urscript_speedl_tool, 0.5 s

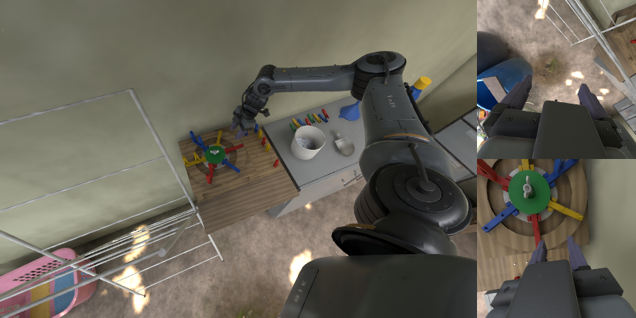R -11 670 497, -37 93 -3, -44 -14 89, 42. L -275 280 -177, 0 100 0, 58 0 82, 94. Base. Head -55 62. Camera 835, 0 88 47, 100 0 0

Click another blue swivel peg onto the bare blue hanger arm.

speedl(in_tool([-0.194, 0.073, 0.071, -0.06, -0.01, 0.10]), a=5) # right
rq_move(141) # right
speedl(in_tool([0.000, 0.000, 0.000, 0.00, 0.00, 0.00]), a=5) # left
rq_move(0) # left
set_base([0.000, 0.000, 0.000])
set_head([0.00, 0.00])
